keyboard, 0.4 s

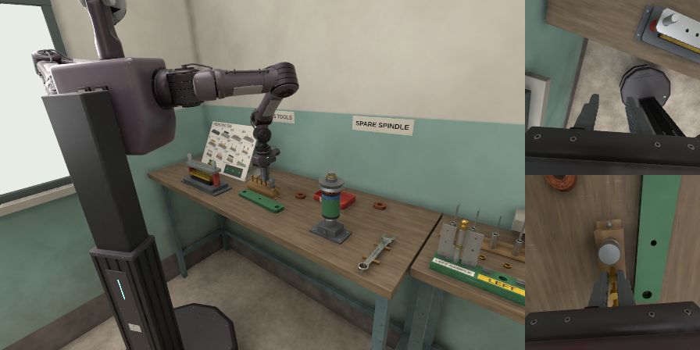R -23 480 1148, 0 100 0, -70 0 -72, 11. L -616 245 1321, 0 100 0, 87 0 -50, 38. Base. Camera 561, -3 37 93, 100 8 0

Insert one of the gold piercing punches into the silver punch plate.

R> a1 r52 w1 x11
